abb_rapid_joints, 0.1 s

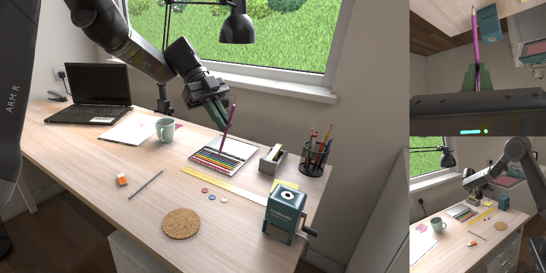R joints 30 45 75 -42 92 -44, 382 -416 989, -69 -37 -63, 44 -90 5, 6. Torso joints 391. Camera -107 -286 1216, 88 -15 -46, -16 -99 1
MoveAbsJ [30.2,44.6,75.1,-41.9,92.4,-44.2], vmax, fine, tool0;
g_MoveTo 6.4;
Set_torso [391.3];

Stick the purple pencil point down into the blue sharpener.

MoveAbsJ [34.1,46.0,76.6,-48.2,91.4,-45.8], vmax, fine, tool0;
g_MoveTo 5.3;
